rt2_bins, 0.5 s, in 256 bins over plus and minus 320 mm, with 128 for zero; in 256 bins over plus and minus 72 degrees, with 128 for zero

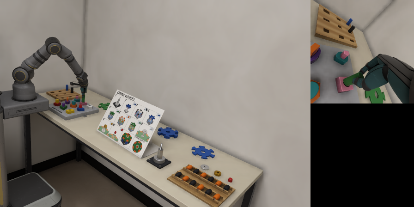R 499 -24 901, 6 2 -100, 75 66 6, 3, tips 17 28 104, 15 48 106, 5 38 53. Base. Camera -680 -1651 1597, 74 58 -33, 65 -75 13

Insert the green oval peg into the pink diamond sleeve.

0 127 128 129 128 128 128 255 128 128 128 128 128 128 128 128 128 128 128 128
